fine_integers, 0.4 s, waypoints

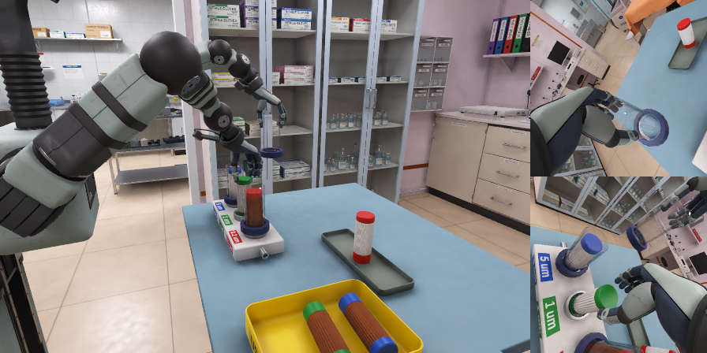R 508 38 170, 1 -1 -100, 87 49 1, 52, tips 13 7 105, 17 72 105, 3 72 106, -10 72 102. L 640 150 291, 0 1 -100, -92 38 1, 47, tips 13 -10 105, 18 -71 105, 4 -71 105, -10 -64 102. Base. Camera 239 -758 438, 37 88 -31, 92 -39 -1
50786,3778,17049,15817,26961,-39,5163,1286,733,10462,1736,7156,10528,318,7155,10556,-1043,7168,10213,64030,14979,29058,-17416,26091,183,4746,1300,-1049,10451,1758,-7050,10526,369,-7061,10502,-1043,-6367,10212,0,0,0

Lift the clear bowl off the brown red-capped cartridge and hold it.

49576,-7013,20948,18206,25419,-70,5369,1286,637,10462,1718,7218,10525,321,7231,10556,-1040,7237,10210,55300,7519,28129,-17440,26146,138,3250,1384,-3910,9749,1675,-5285,10252,489,-5872,10315,-952,-6250,10197,-5,2,-1
